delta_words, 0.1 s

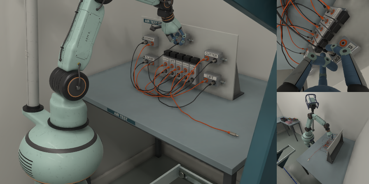R 169 522 1651, 29 90 32, 60 -43 68, 26, tips 0 28 102, 15 9 147, -16 9 147. Base. Camera 778, -2 43 90, 100 4 0

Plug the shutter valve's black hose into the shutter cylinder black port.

R left 5 down 3 near 3 tipaway 1 cw 4 open 1t500500500i500500500m500500500 B500500500
